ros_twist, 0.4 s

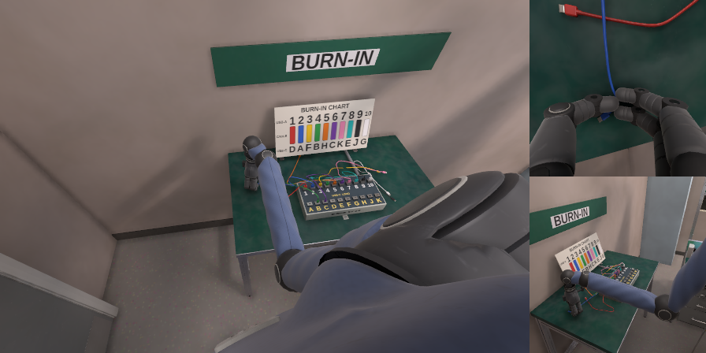R 748 -423 9, -1 1 -100, -63 77 1, 0, tips 0 -10 159, 15 6 161, -15 5 160. Base. Head -35 50. Camera 119 -50 952, 52 -36 -77, -57 -82 0

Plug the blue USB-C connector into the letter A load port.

twist: {linear: {x: 0.096, y: 0.011, z: 0.070}, angular: {x: 0.00, y: -0.01, z: -0.11}}
gripper: {position: 0.000}
thumb: {thumb_x: 0.000, thumb_y: 0.000, thumb_z: 0.000}
index: {index_x: 0.000, index_y: 0.000, index_z: 0.000}
middle: {middle_x: 0.000, middle_y: 0.000, middle_z: 0.000}
cmd_vel: {linear: {x: 0.000, y: 0.000}, angular: {z: 0.000}}
head: {pan: 0.00, tilt: 0.00}
